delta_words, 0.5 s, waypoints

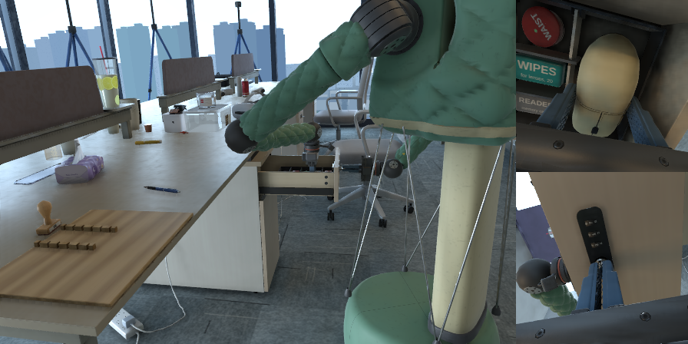R 370 535 1731, -98 0 21, 0 100 0, 4. L 220 560 1706, 1 100 -1, -21 0 -98, 64. Base. Camera 1140, -2 29 96, 100 5 0

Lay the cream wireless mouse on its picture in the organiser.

R right 1 away 1 tipaway 0 close 4 L down 25 tipaway 0 close 10 B500500500
